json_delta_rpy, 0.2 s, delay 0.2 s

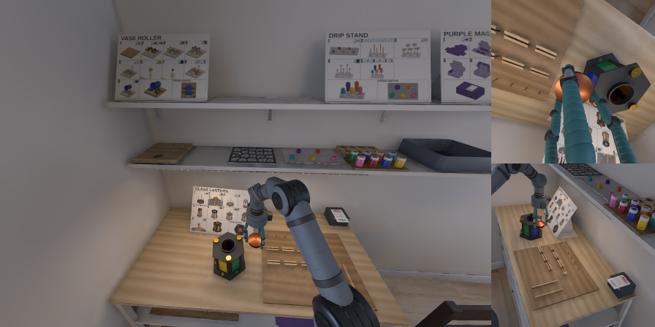R 595 149 176, 0 0 -100, -92 40 0, 80. Base. Camera 31 173 915, 88 5 -47, 5 -100 0

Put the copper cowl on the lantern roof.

{"arm": {"position": {"x": -5.3, "y": 43.5, "z": 4.8}, "rotation": {"roll": 0.0, "pitch": 0.0, "yaw": 2.6}, "grip": 0.55}}
